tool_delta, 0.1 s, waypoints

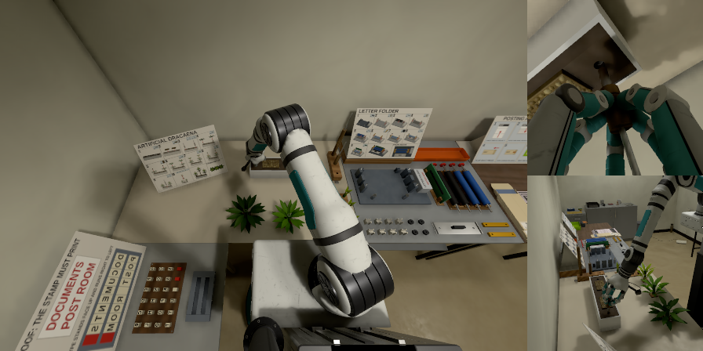R -41 897 697, 0 87 48, 0 -48 87, 20, tips 0 -16 146, 15 -5 146, 11 15 147, -11 15 146, -15 -4 146. Base. Head 0 57. Camera 1048, 0 84 54, 100 0 0

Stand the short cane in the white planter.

R501500500501501499485t500514493i483506490m486483487r514486489l514504492 B500500500 E501500
